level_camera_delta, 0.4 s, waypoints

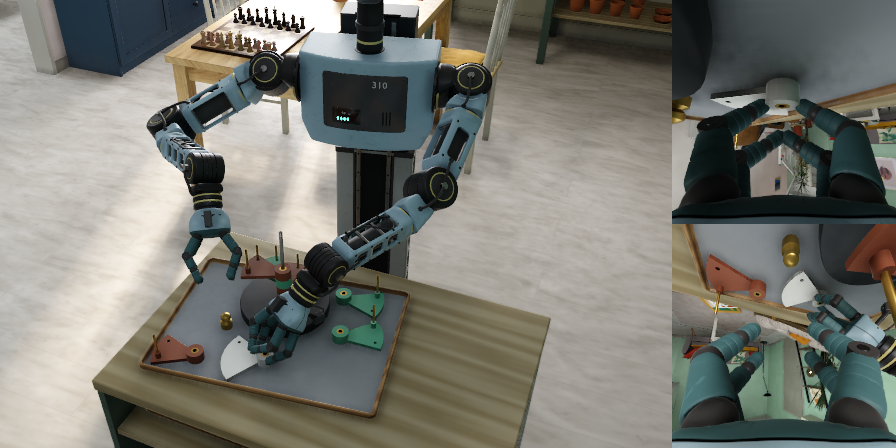R -253 934 1102, 11 71 -70, 99 0 15, 48, tips 19 -32 131, 19 32 131, -19 32 131, -19 -32 131. L -161 1044 997, -61 71 -36, 50 0 -86, 25, tips 19 19 129, 19 -23 130, -19 -5 125, -19 4 125. Base. Camera 1889, -1 59 81, 100 1 0

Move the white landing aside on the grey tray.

R500500500500500500501t500499500i500500500m500500500r500501500 L512464497500490500485t500468483i500547469m500528479r500473479
